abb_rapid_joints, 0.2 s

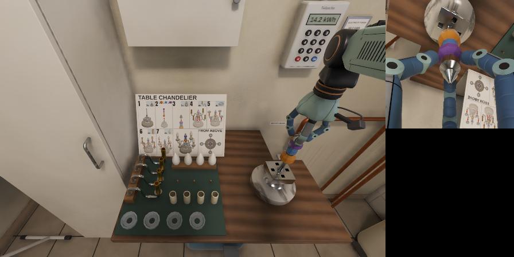R joints 17 4 89 3 77 -103, 420 -120 287, 0 0 -100, 8 100 0, 33, tips 0 -25 147, 21 12 147, -21 12 147. Torso joints 220. Base. Head 0 41. Camera 60 210 636, 75 0 -66, 0 -100 0
MoveAbsJ [17.0,4.2,89.0,3.2,77.4,-103.0], vmax, fine, tool0;
g_MoveTo 33.4;
Set_thumb [0.0,-25.0,146.6];
Set_index [21.2,12.3,146.8];
Set_middle [-21.2,12.5,146.6];
Set_torso [219.7];
Set_base [0.0,0.0,0.0];
Set_head [0.0,41.0];

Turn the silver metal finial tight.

MoveAbsJ [17.0,4.3,88.9,3.1,77.5,-130.3], vmax, fine, tool0;
Set_thumb [0.0,-24.2,146.9];
Set_index [20.8,12.4,146.1];
Set_middle [-21.3,12.2,146.7];
Set_base [-0.2,0.2,0.0];
